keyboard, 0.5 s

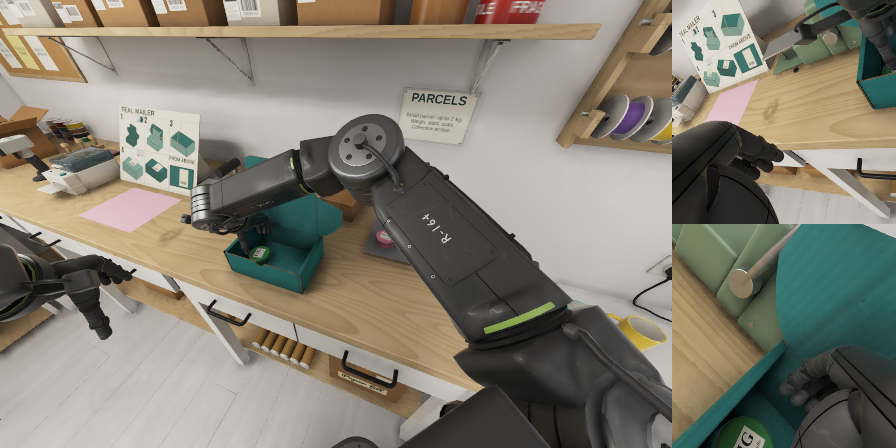R -213 414 424, 0 100 1, 21 -1 98, 64, tips 13 1 104, 18 78 106, 3 78 105, -11 78 102, -23 79 90. L -336 310 183, 0 100 0, 41 0 -91, 81, tips 13 10 103, 18 -89 104, 3 -90 105, -11 -90 102, -24 -88 86. Base. Head -24 40. Camera 1346, 0 65 76, 100 0 0

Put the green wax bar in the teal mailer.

R> d91 r25 s44 q1 x4 thumb -1 -1 0
